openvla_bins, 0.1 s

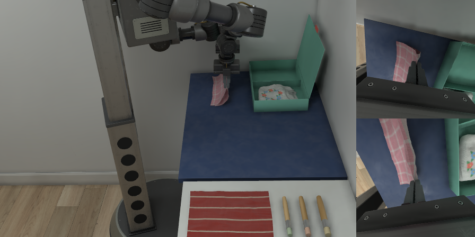R 215 -149 1918, 7 77 63, 99 1 -12, 2. L 237 -261 2072, 7 76 64, 99 0 -12, 2. Base. Camera 1093, -9 -81 -57

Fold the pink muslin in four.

134 132 130 129 125 131 0 133 131 130 128 126 131 0 128 128 128
